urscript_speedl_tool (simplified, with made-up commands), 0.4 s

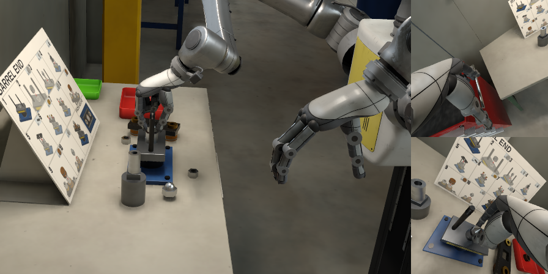R -78 637 1332, -1 100 0, -100 -1 10, 8, tips 16 33 134, 18 66 135, 7 49 67, -11 46 60. L 203 431 796, 0 100 0, 99 0 13, 104, tips 9 10 133, 25 -112 135, 7 -113 135, -11 -113 131. Base. Camera 750, 4 44 90, 100 -8 0

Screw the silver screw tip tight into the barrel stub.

right: speedl(in_tool([-0.001, 0.001, 0.000, -0.01, 0.00, -0.40]), a=5)
right: rq_move(236)
right: set_thumb([-0.010, -0.089, 0.037])
right: set_index([-0.013, 0.084, 0.040])
right: set_middle([0.000, 0.000, 0.000])
right: set_ring([0.000, 0.000, 0.000])
left: speedl(in_tool([0.000, 0.000, 0.000, 0.00, 0.00, 0.00]), a=5)
left: rq_move(0)
left: set_thumb([0.000, 0.000, 0.000])
left: set_index([0.000, 0.000, 0.000])
left: set_middle([0.000, 0.000, 0.000])
left: set_ring([0.000, 0.000, 0.000])
set_base([0.000, 0.000, 0.000])
